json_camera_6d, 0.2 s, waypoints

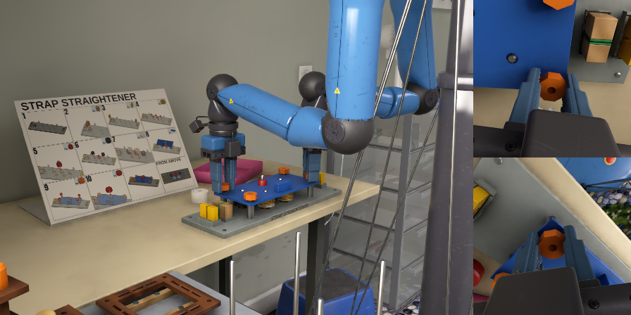R 189 45 1291, 0 97 24, 17 23 -96, 27. L -31 66 1195, 0 97 24, -78 14 -61, 27. Base. Camera 404, 0 -97 -24
{"right": {"position": [0.189, 0.045, 1.291], "rotation": [0.985, -0.039, 0.169, 0.173, 0.235, -0.957], "gripper": 0.027}, "left": {"position": [-0.031, 0.066, 1.195], "rotation": [0.622, 0.187, -0.760, -0.783, 0.144, -0.605], "gripper": 0.027}, "base": [0.000, 0.000, 0.000]}

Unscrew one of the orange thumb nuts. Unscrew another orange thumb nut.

{"right": {"position": [0.189, 0.045, 1.291], "rotation": [0.986, -0.038, 0.160, 0.165, 0.235, -0.958], "gripper": 0.039}, "left": {"position": [-0.030, 0.066, 1.195], "rotation": [0.616, 0.188, -0.765, -0.788, 0.143, -0.599], "gripper": 0.039}, "base": [0.000, 0.000, 0.000]}
